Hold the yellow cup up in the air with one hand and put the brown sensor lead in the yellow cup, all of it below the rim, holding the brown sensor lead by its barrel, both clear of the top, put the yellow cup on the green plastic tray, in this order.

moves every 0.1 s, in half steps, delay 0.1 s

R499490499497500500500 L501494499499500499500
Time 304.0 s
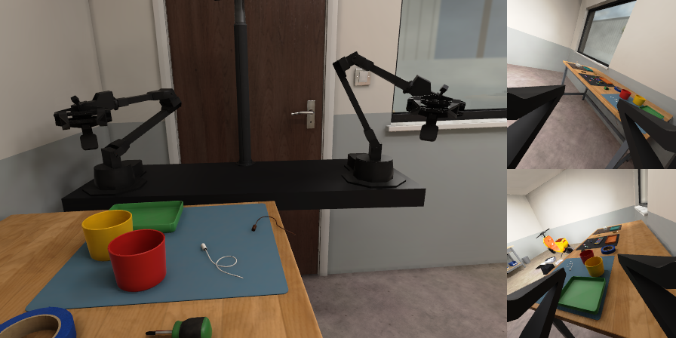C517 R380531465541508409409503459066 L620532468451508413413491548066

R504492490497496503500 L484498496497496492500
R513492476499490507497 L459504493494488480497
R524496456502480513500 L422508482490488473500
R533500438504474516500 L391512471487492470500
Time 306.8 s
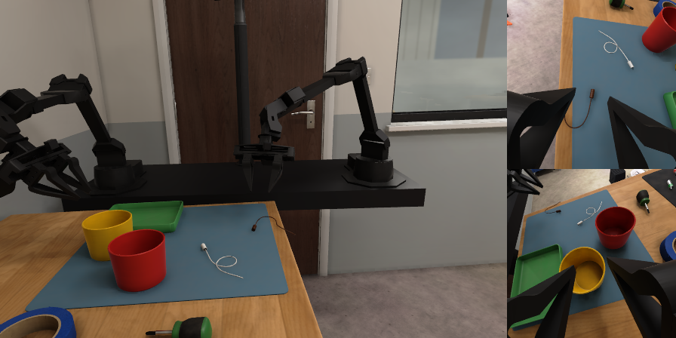C517 R415558392572569497497499400040 L501572429491580441401501517041

hold
hold
hold
R507496496497500497500 L500502494499502501500
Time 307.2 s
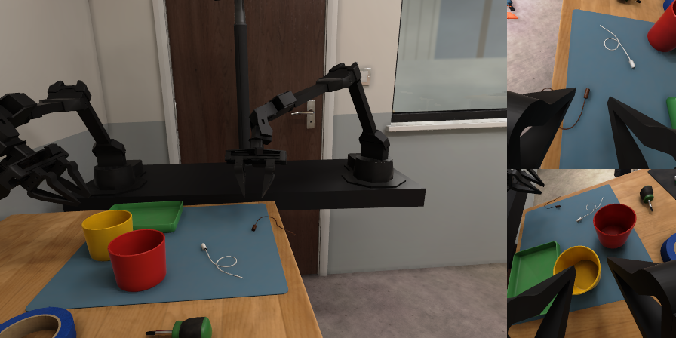C517 R416559390570571500501500400040 L498574428495582443401503513041

R511516494 L511530489499502499497
R518534493499502496500 L514552483501502499500
R527548493497504494500 L514564477
R532550493 L510558476501500501500
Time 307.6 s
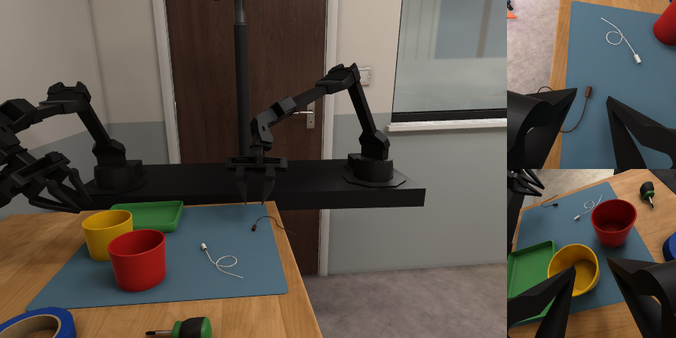C517 R417563390571571500500500400040 L499580428495583444401504515038

R535548493496502493497 L503550477500500503497
R534542494 L496536476499500504500
R531534494497500494497 L490522473496500507500
R527522496 L487508470
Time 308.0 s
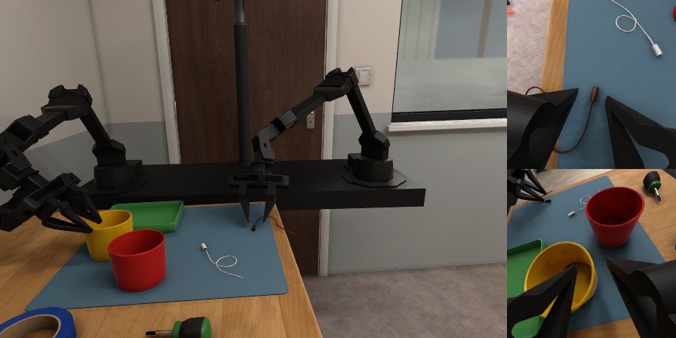C517 R421573389572569499498500400036 L499590425495584445401504515035

R524512498 L484492470493500510500
hold
R511492500496500499500
hold
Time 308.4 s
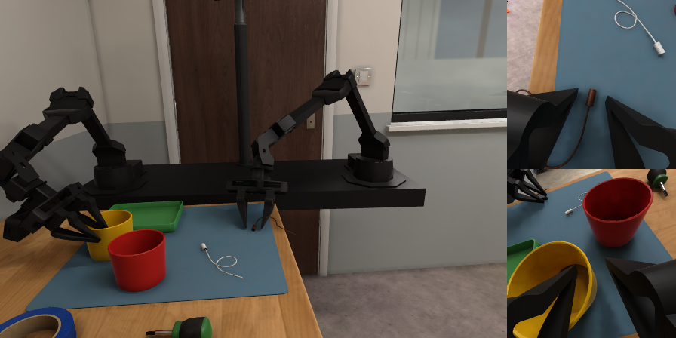C517 R423577388573569499498500400036 L498592424493583444401502516035

R507486499
R507482499496500499483 L498484482496498504484
R504484501497498500500 L498482484
R503484503500498500473 L496480487494500503478
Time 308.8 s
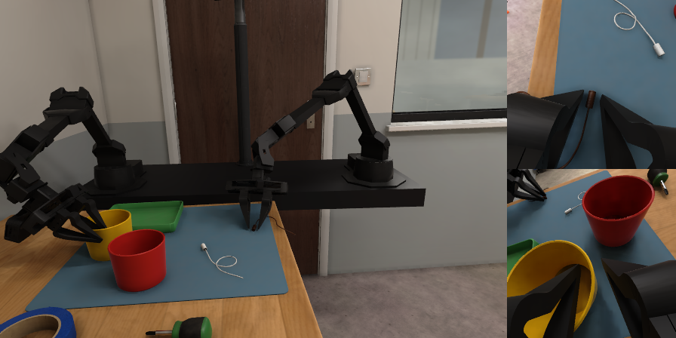C517 R423578388573569499498500400019 L498592423493583444401502516020

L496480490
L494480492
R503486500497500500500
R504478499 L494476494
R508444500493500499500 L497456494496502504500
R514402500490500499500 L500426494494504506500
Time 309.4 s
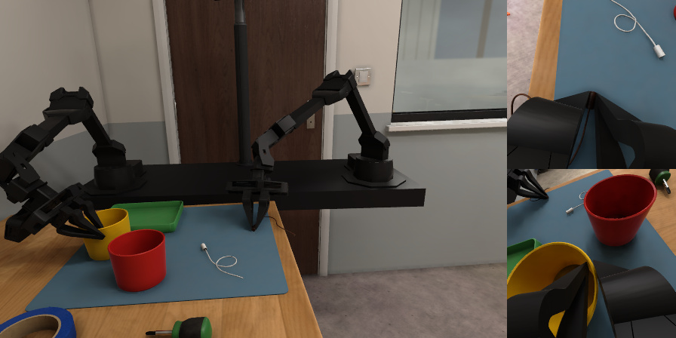C517 R423578389573569500498502400007 L498592423493582443401503516008

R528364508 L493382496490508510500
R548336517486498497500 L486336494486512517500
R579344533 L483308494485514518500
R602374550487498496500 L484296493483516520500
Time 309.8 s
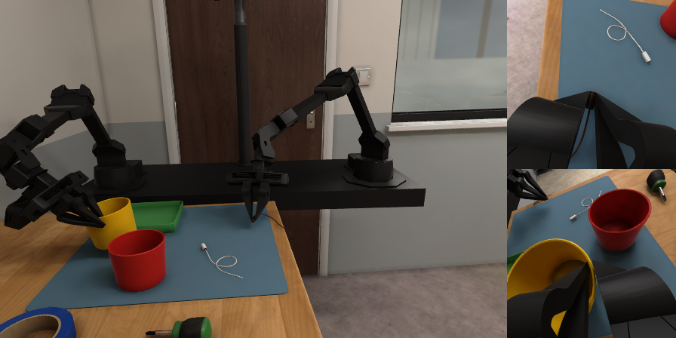C517 R425569390572569500497503400005 L497584423490581443402502520008

R619406561490498496500 L487290496483514520500
R628432570 L489290500483514520500
R628446570 L492298506485514518500
R626452566 L492306509485514518500
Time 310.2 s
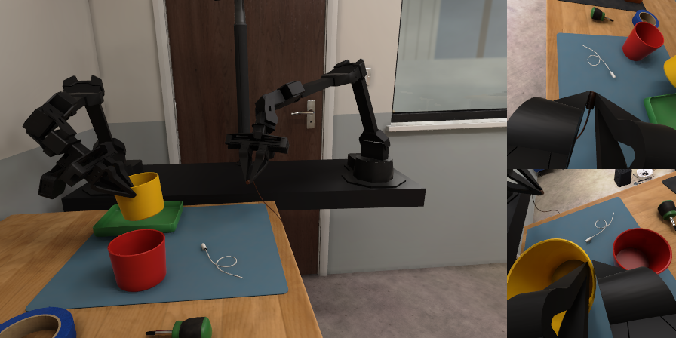C517 R441559398572569500498502400005 L495560424481578440404498529008

R624456566 L490310513485516518500
R624458566 L487312518485516518500
R623462563 L485320521486516517500
R625464561 L480332526487516516500
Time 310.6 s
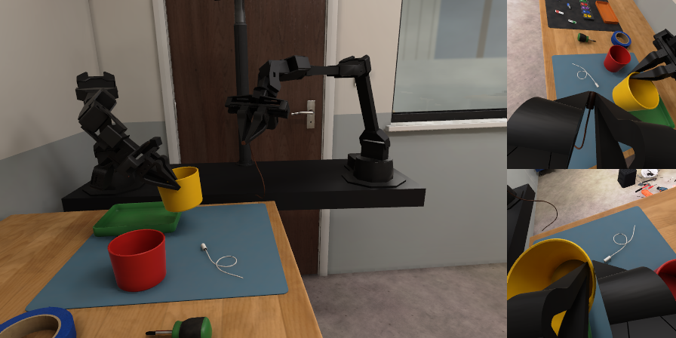C517 R460560408572570500498502400005 L494539425472574438407496537008

R626462557 L479350527489514514500
R626462554 L480368528490512513500
R628462556 L483394523492510511500
R625468556493500493500 L485420518493508507500
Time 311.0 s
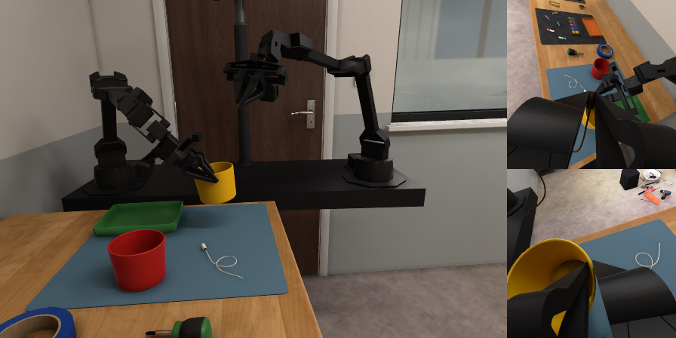C517 R479559418572570499498501400005 L491519428465570438410493543008

R609468552 L487444513
R589466543 L493458510
R557466525
hold
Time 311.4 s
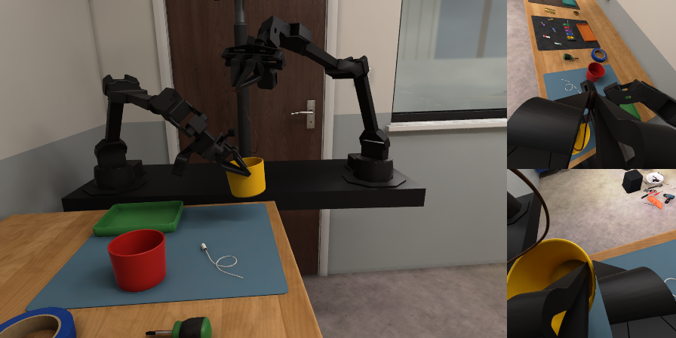C517 R496559427572569499499500400005 L490513429462569438411493546008

hold
hold
hold
hold
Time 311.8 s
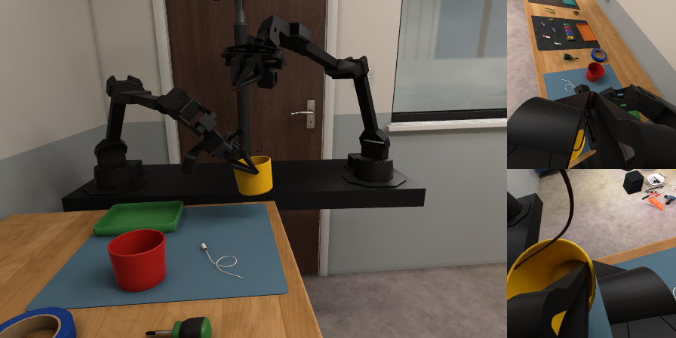C517 R499559429572569499499499400005 L490512429462569438411493546008

hold
hold
hold
hold
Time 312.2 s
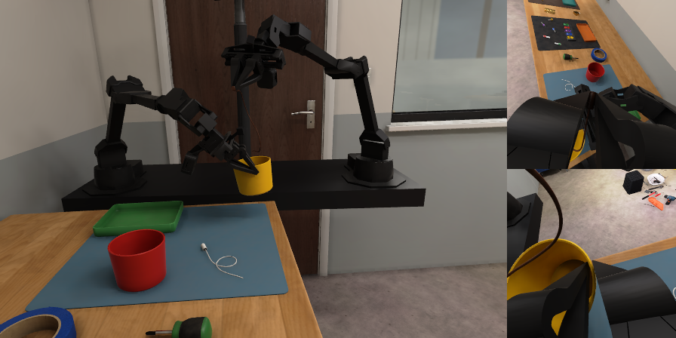C517 R499559429572569499499499400005 L490512429462569438411493546008

hold
hold
hold
hold
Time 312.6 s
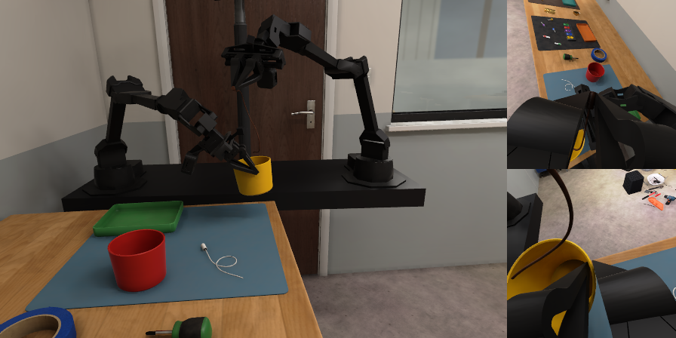C517 R499559429572569499499499400005 L490512429462569438411493546008

hold
hold
L497474506
L493482507493504507500
L489492511492504509500
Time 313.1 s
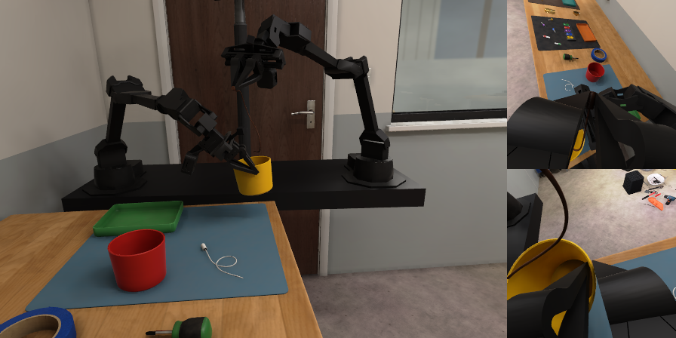C517 R499559429572569499499499400005 L490512429462569438411493546008

L487506518492506509500
L492506531490504513500
L497506540490504516500
L502510544490502518500
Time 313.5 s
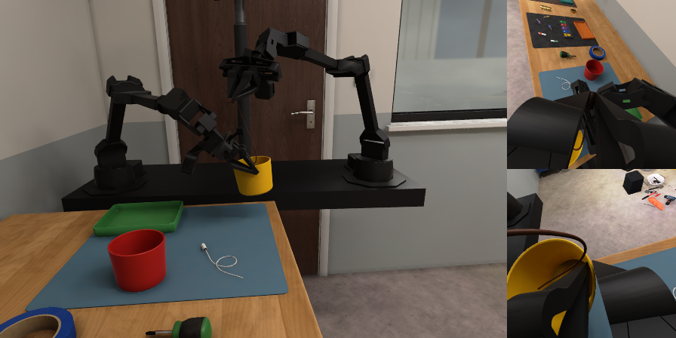C517 R499559429572569499499499400005 L487519430460567437412492547008

R506468494 L509514545486500523500
L516518544482498527500
L527518541478498531500
L536518535476500530500
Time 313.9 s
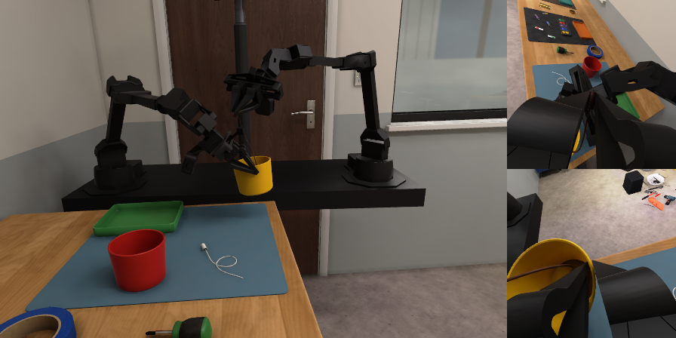C517 R499559428572569499499499400005 L488528436456560433412486546008

L544520524476500527500
L551522514478500520500
L547530512477502509500
L540536514477504497500
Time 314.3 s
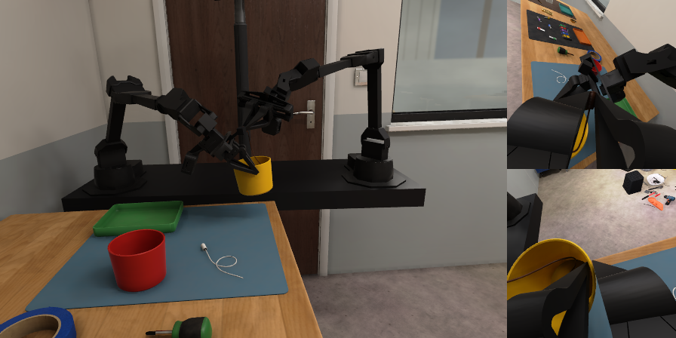C517 R499559428572569499499499400005 L494536439451548427413478545008

L524548513477506483500
L507554516479506473500
L486546514488506469500
L473540510501504467500
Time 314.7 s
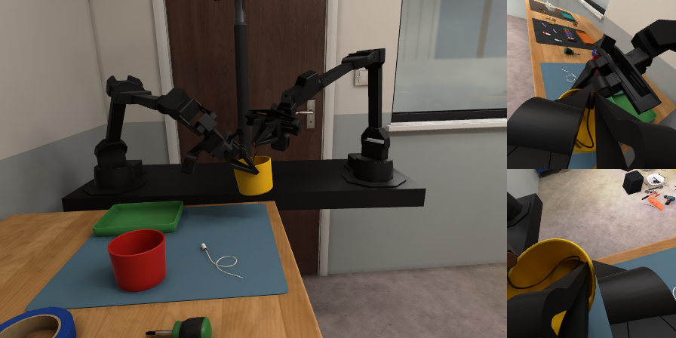C517 R499559428572569499499499400005 L499546440454545423412491547008

L475526500515502470500
L479514490527498476500
L483512489537496480500
L489514486541494481500
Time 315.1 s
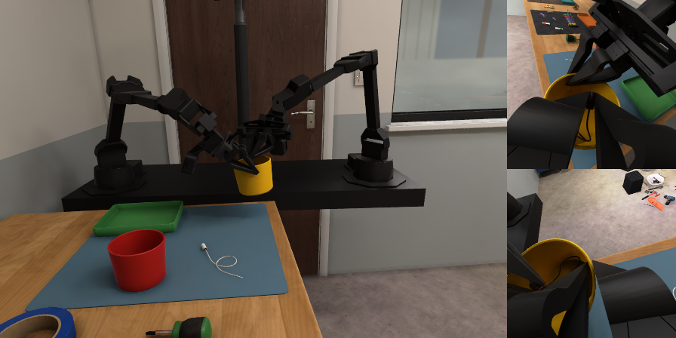C517 R499559428572569499499499400005 L496555441463560429414506550008

L493512482542494483500
L494512483541494484500
L496510484535494487500
L498506487527496490500
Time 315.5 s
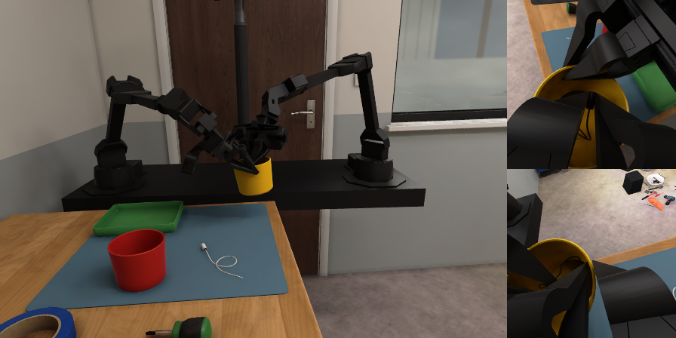C517 R499559428572569499499499400005 L495560440474579444413507550008

L497496489517496494500
hold
hold
hold
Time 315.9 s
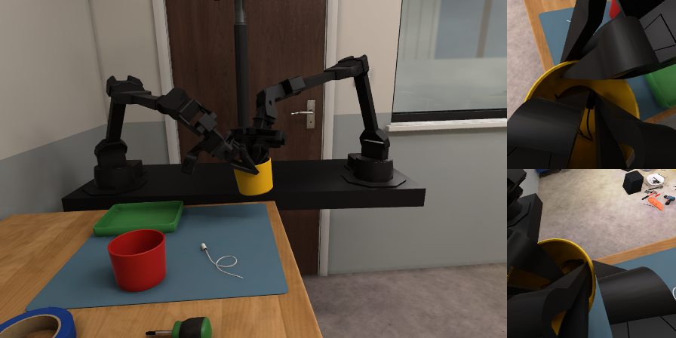C517 R499559428572569499499499400005 L495563439480586453413506548008

L497474497
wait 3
L496474496494500506510
L496474496494500506507
hold
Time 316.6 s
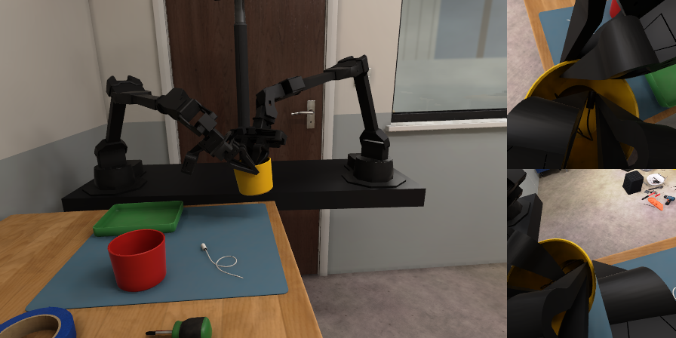C517 R499559428572569499499499400005 L495563439480586453413506548017

hold
hold
hold
L499474499
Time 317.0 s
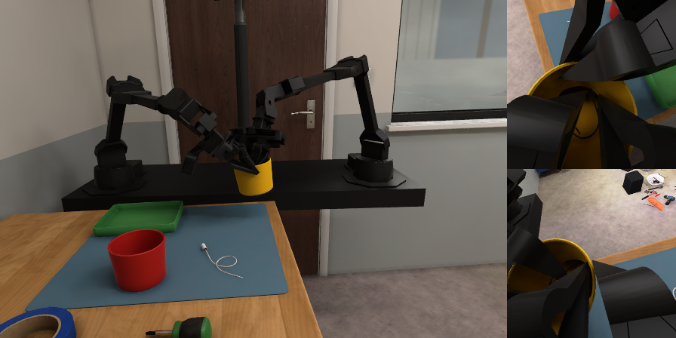C517 R499559428572569499499499400005 L495563439480586452413506548015

L504466510497500503500
L513454521
L520434534496502501500
L523410542496502504503
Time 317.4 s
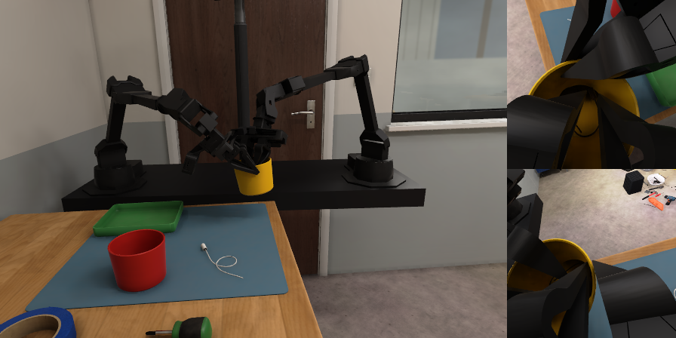C517 R500559429572569499499499400005 L496563440481586453413507548015

L527392546
L531384548496502504508
L547382543
L564386538496500504505
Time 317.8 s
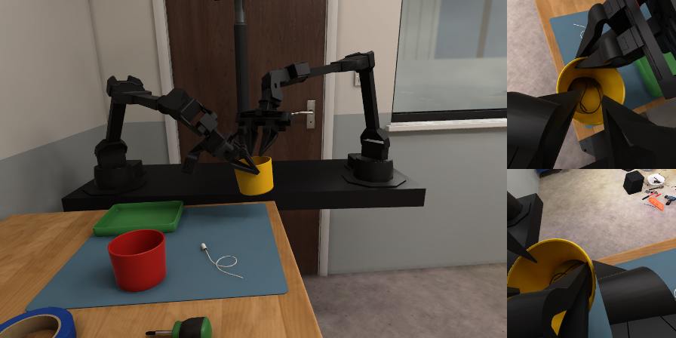C517 R500559429572569499499499400005 L501551447481586453413508548025

L568396531
L562410522
L547434512497500506500
L531454503
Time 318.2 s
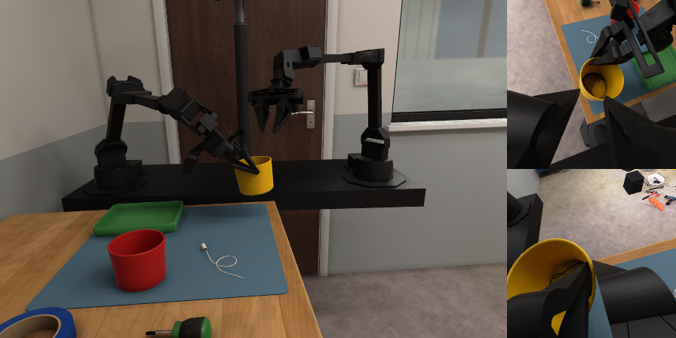C517 R500559429572569499499499400005 L509539452481586452413508549030

hold
hold
R473474493497504497500 L508474500
R445478493499506501500
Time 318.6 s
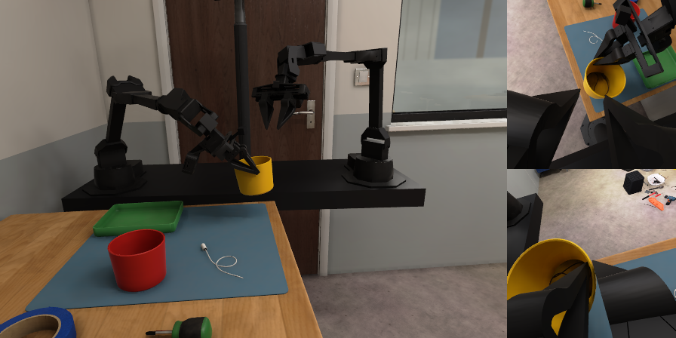C517 R500559429572569499499499400005 L511538452481586453413507548030

R409474492497510503500
R384450487494512500500
R373442484493514499500
R368446485494516497500
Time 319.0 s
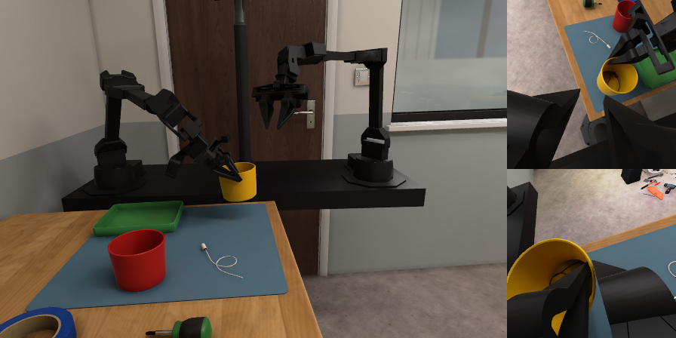C517 R487563429568573498496501400005 L512538452481586453413507548030

R370452487494516497500
R373456487496516499500
R373458490494514500500
R373462492494514500500
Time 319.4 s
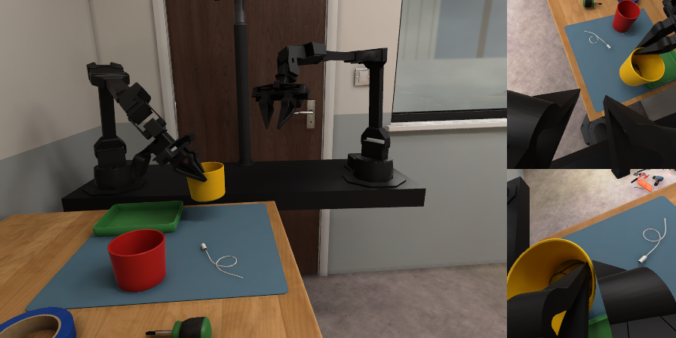C517 R466562427566575493488502401005 L512538452481586453413507548030

R376468495494514500500
R380474494494514500500
R387480495494514500500
R392488495494514500500
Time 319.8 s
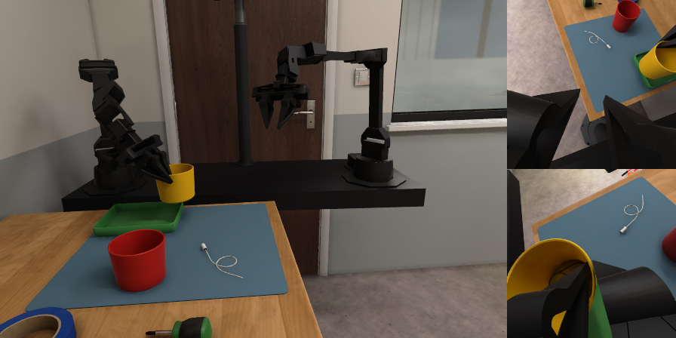C517 R446563426563577489481501402005 L512538452481586453413507548030

R400498494496512501500
R407508492496512501500
R425512491497510500500
R445512491496510499500
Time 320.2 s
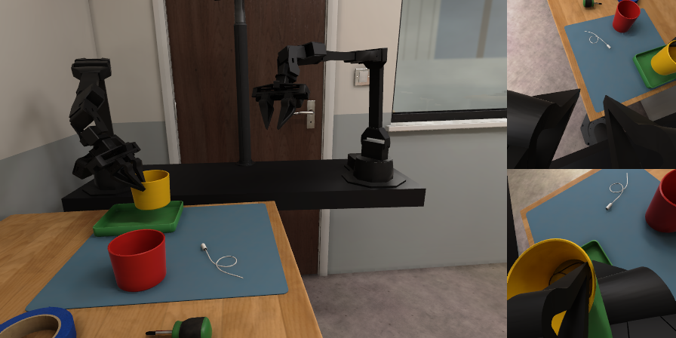C517 R430568425560579486475502403005 L512538452481586453413507548030

R469500492
R486490494
hold
hold
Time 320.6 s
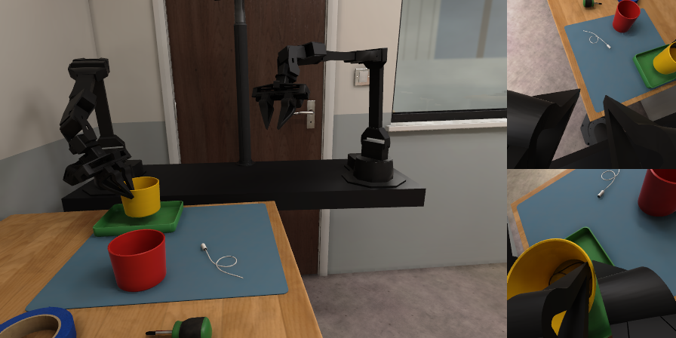C517 R425571425559579485472502404005 L512538452481586453413507548030

R493500496496502499500
R489522494
R487536493
R489538492
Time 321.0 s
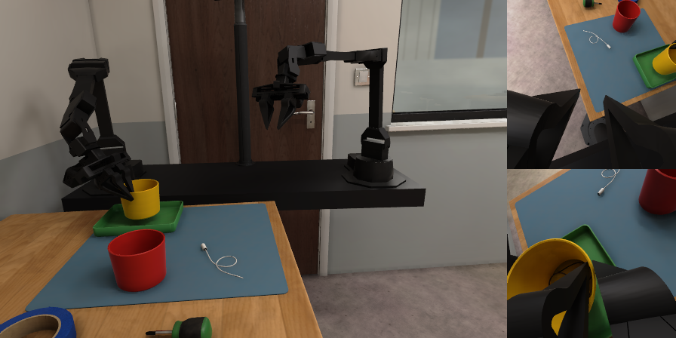C517 R424574425559579484473501404005 L512538452481586453413507548030

R493528493
R494516494
hold
hold
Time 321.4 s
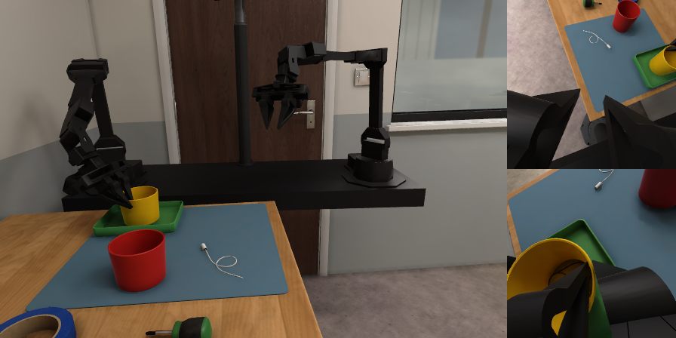C517 R423577424560578483471501404005 L512538452481586453413507548030

hold
R496512501500500503527
hold
hold
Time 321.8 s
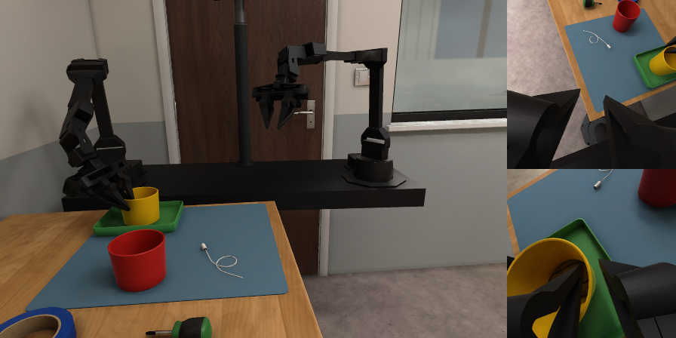C517 R423579424559579483471501404031 L512538452481586453413507548030

hold
R499492499
R494462494493498499500
R489424492491500497500
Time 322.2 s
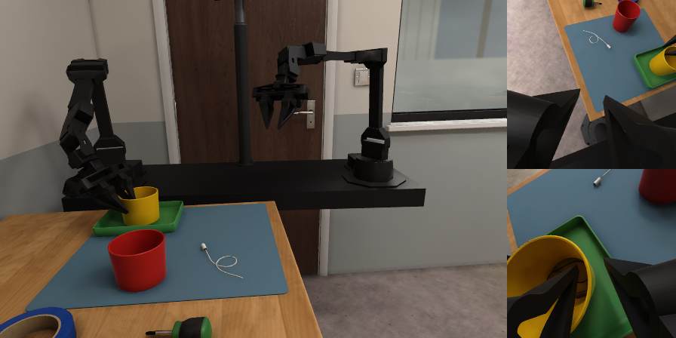C517 R423579424559579483471501404032 L512538452481586453413507548030

R476390493490502496503
R463362495487502496506
R453352502
R449348506
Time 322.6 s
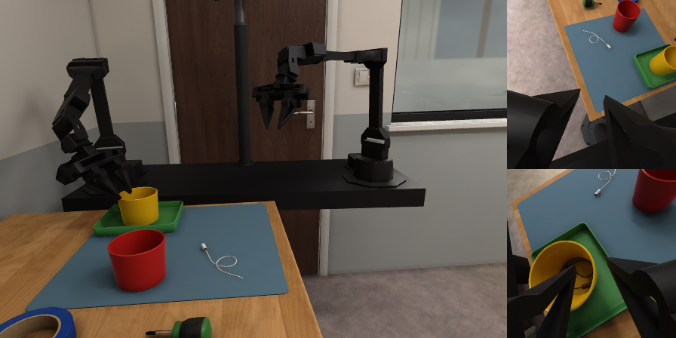C517 R419568425560578483472501404038 L512538452481586453413507548030

R455360506
R463382503
R477416500
R489442497493502499503
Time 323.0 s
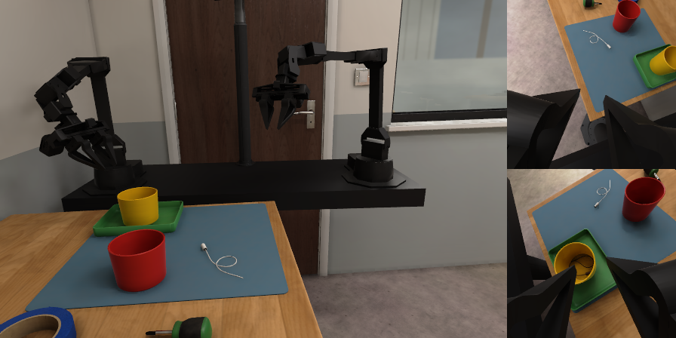C517 R413551427560578482472500404038 L512538452481586453413507548030

hold
hold
hold
hold
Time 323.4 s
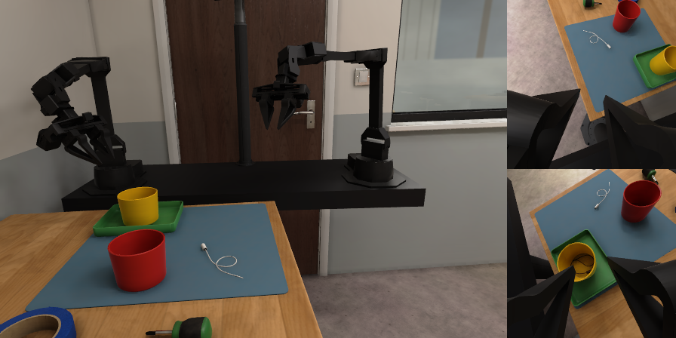C517 R412549427560578483471501404041 L512538452481586453413507548030

hold
hold
hold
hold
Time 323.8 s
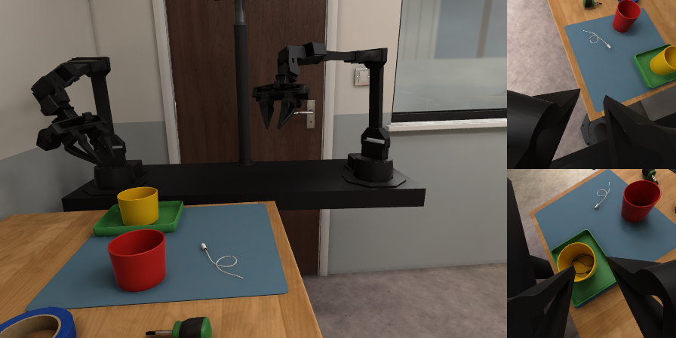C517 R412549427560578483471501404041 L512538452481586453413507548030

hold
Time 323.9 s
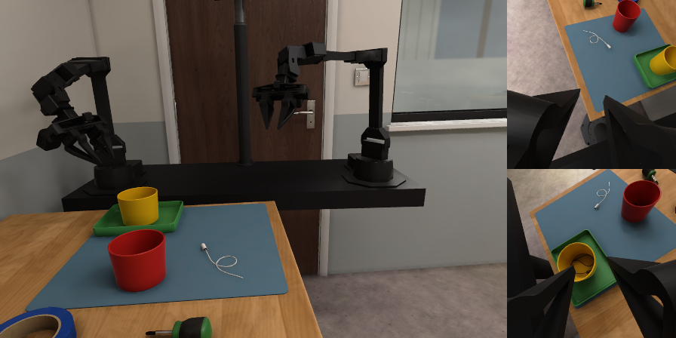C517 R412549427560578483471501404041 L512538452481586453413507548030

hold
hold
R499470496
done
